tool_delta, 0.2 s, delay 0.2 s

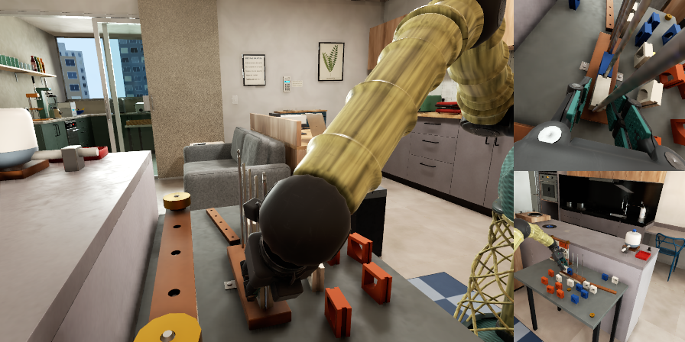R 5 285 410, -16 74 65, 97 0 24, 38. Base. Camera 350, -1 24 97, 100 3 0

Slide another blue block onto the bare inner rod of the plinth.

R487499446 B500500500
